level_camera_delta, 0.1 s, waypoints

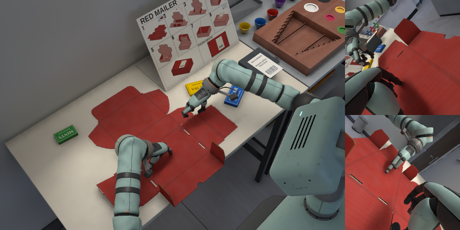R 57 1069 796, -18 98 -6, -85 -18 -49, 25, tips 13 13 91, 13 65 91, 5 37 63. L -54 1104 631, 1 100 1, -74 2 -67, 56, tips 13 9 102, 13 -83 105, 5 -37 62. Base. Camera 1116, -1 80 60, 100 1 0

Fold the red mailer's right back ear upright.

R478527547501501500501t500500500i500500500m500501498 L499512499498500501485t503496501i501510502m500500500 B500501500
